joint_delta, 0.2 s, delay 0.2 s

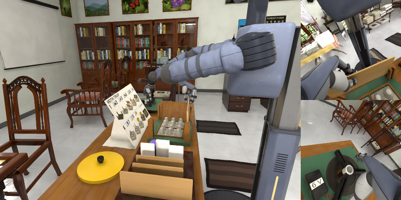R joints 84 32 -123 51 -114 51 -89, 698 -402 84, 0 0 -100, 64 -77 0, 96, tips 15 -32 111, 21 125 111, 4 125 113, -12 126 109, -30 121 88. L joints 73 -15 -91 65 113 -102 -86, 317 -125 175, -7 26 -96, 99 9 -5, 2, tips 17 -35 125, 24 -52 126, 6 -52 125, -10 -44 55, -22 -42 50. Torso joints 739. Base. Camera 167 881 501, 35 -89 -30, -93 -36 -2

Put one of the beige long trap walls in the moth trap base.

R493495503485506495490500t500500499i500500500m500501501r500500500l501500500 L506445475410511465498498t499486496i498507497m500504498r500501501l501500500 T501 B500500500
